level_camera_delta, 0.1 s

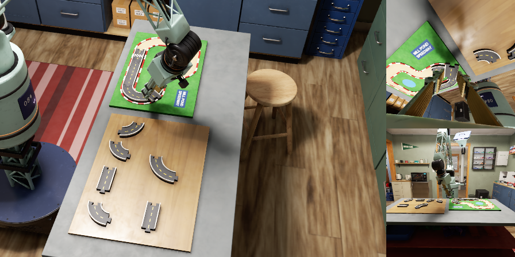R -90 1152 1227, -32 88 36, -76 -1 -65, 43. Camera 1262, 4 74 67, 100 -5 0

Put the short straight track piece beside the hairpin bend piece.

R503501526501520500492
